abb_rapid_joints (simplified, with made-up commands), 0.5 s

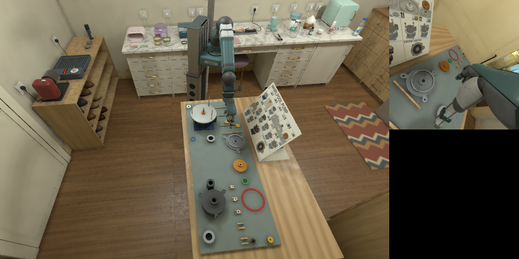R joints 67 45 74 24 -12, 347 -646 1067, -11 -6 -99, 54 -84 -1, 72, tips 15 -12 123, 15 105 124, 7 44 74. Torso joints 720. Base. Camera 455 -1424 1921, -24 58 -78, 93 38 0
MoveAbsJ [66.6,45.2,74.0,23.6,-12.0], v10, fine, tool0;
g_MoveTo 71.9;
Set_thumb [15.4,-12.2,123.0];
Set_index [15.2,105.4,123.8];
Set_middle [6.6,43.9,74.5];
Set_torso [720.4];
Set_base [0.0,0.0,0.0];

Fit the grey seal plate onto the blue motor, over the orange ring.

MoveAbsJ [61.9,59.9,60.2,20.3,-22.4], v300, fine, tool0;
g_MoveTo 71.6;
Set_thumb [15.7,-11.8,123.1];
Set_index [15.3,105.3,123.9];
Set_middle [6.6,44.0,74.5];
Set_base [0.1,0.0,0.0];
